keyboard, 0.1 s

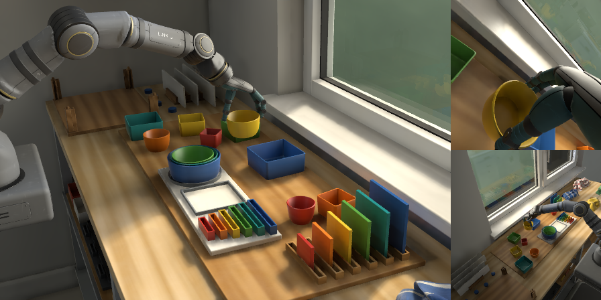R 23 523 1440, 2 100 1, 97 -2 22, 81, tips 13 -9 104, 18 84 105, 3 84 105. Base. Camera 651, -2 39 92, 100 4 0

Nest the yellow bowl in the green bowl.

> a15 r4 s16 e3 x14
